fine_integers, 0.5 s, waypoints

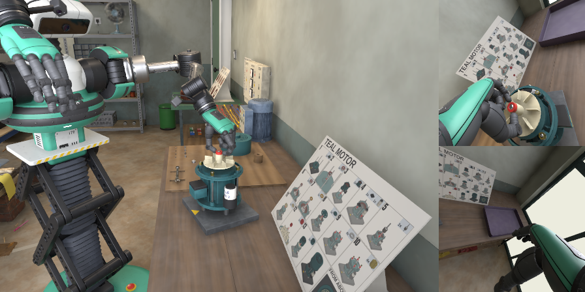R 461 -212 424, 0 0 -100, 100 0 0, 96, tips 15 -12 123, 21 106 124, 4 106 125, -13 107 122, -28 104 102. L 544 204 199, 3 0 -100, -100 1 -3, 13, tips 17 -27 107, 17 -67 108, 6 -43 74, -10 -41 66, -22 -39 59. Base. Camera 1042 -465 539, -56 75 -35, 80 60 0
46115,-21235,42428,-22220,-22190,19,9600,1496,-1204,12306,2110,10566,12423,396,10635,12532,-1253,10671,12162,-2814,10438,10222,54364,20359,19921,-21910,22216,-231,1309,1735,-2670,10655,1728,-6658,10794,575,-4302,7379,-972,-4068,6623,-2158,-3897,5923,0,0,0

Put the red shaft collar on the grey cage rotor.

46118,-21234,42411,-22219,-22188,18,9600,1492,-1200,12307,2112,10562,12425,393,10631,12533,-1256,10665,12164,-2815,10434,10224,54370,20363,19904,-21909,22216,-229,0,1877,-4254,10041,2040,-4845,10066,677,-4296,7072,-972,-4069,6323,-2058,-3897,5623,6,-14,3
